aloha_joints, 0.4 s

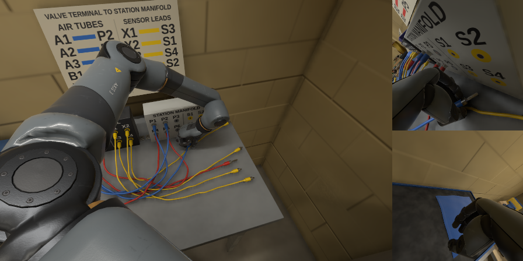R joints 101 128 -95 130 -108 103 -75, 347 -452 316, -1 1 -100, 3 -100 -1, 23, tips 17 27 123, 25 66 124, 6 66 125, -13 40 67. L joints 76 56 -109 73 -96 83 -33, 503 354 17, -5 -2 -100, 39 -92 0, 18, tips 16 -30 124, 25 -65 125, 6 -63 125, -13 -41 67. Torso joints 757. Base. Head 35 48. Camera 113 44 650, 55 38 -74, 57 -82 0
[1.324, 0.985, -1.908, 1.269, -1.681, 1.443, -0.577, 0.18, 0.016, -0.030, 0.124, 0.025, -0.065, 0.125, 0.006, -0.063, 0.125, -0.013, -0.041, 0.067, 1.767, 2.231, -1.650, 2.266, -1.887, 1.790, -1.316, 0.23, 0.017, 0.027, 0.123, 0.025, 0.066, 0.124, 0.006, 0.066, 0.125, -0.013, 0.040, 0.067, 0.757, 0.000, 0.000, 0.000, 0.612, 0.839]

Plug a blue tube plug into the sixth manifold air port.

[1.316, 0.977, -1.908, 1.257, -1.679, 1.437, -0.585, 0.00, 0.017, -0.036, 0.124, 0.024, -0.056, 0.125, 0.006, -0.060, 0.125, -0.013, -0.041, 0.066, 1.767, 2.223, -1.650, 2.261, -1.886, 1.792, -1.314, 0.23, 0.016, 0.027, 0.124, 0.025, 0.066, 0.124, 0.006, 0.067, 0.124, -0.013, 0.040, 0.067, 0.757, 0.000, 0.000, 0.000, 0.610, 0.839]
